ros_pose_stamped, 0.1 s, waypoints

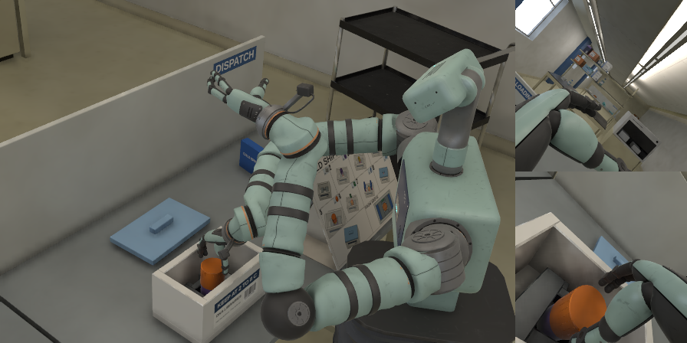R 486 2 992, 1 -1 -100, 79 -61 1, 68, tips 13 -1 105, 18 80 105, 3 79 105. L 444 65 1507, 23 -97 8, -97 -24 -9, 81, tips 13 10 103, 18 -89 104, 3 -89 105. Base. Camera 300 1197 2036, 7 -84 -54, -99 -13 7
right_pose: {position: {x: 0.4856, y: 0.0021, z: 0.9915}, orientation: {x: 0.897, y: 0.442, z: 0.000, w: 0.006}}
right_gripper: {position: 0.0680}
right_thumb: {thumb_x: 0.0127, thumb_y: -0.0011, thumb_z: 0.1048}
right_index: {index_x: 0.0177, index_y: 0.0797, index_z: 0.1049}
right_middle: {middle_x: 0.0032, middle_y: 0.0794, middle_z: 0.1054}
left_pose: {position: {x: 0.4436, y: 0.0650, z: 1.5068}, orientation: {x: 0.511, y: -0.444, z: 0.597, w: 0.429}}
left_gripper: {position: 0.0806}
left_thumb: {thumb_x: 0.0127, thumb_y: 0.0103, thumb_z: 0.1033}
left_index: {index_x: 0.0178, index_y: -0.0890, index_z: 0.1043}
left_middle: {middle_x: 0.0034, middle_y: -0.0895, middle_z: 0.1053}
base: {forward: 0.0000, left: 0.0000, turn_left: 0.000}

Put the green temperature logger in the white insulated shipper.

right_pose: {position: {x: 0.4858, y: 0.0031, z: 0.9989}, orientation: {x: 0.897, y: 0.442, z: 0.000, w: 0.006}}
right_gripper: {position: 0.0684}
right_thumb: {thumb_x: 0.0119, thumb_y: -0.0009, thumb_z: 0.1048}
right_index: {index_x: 0.0177, index_y: 0.0804, index_z: 0.1048}
right_middle: {middle_x: 0.0032, middle_y: 0.0798, middle_z: 0.1057}
left_pose: {position: {x: 0.4443, y: 0.0648, z: 1.5064}, orientation: {x: 0.513, y: -0.445, z: 0.597, w: 0.428}}
base: {forward: -0.0003, left: -0.0006, turn_left: 0.000}
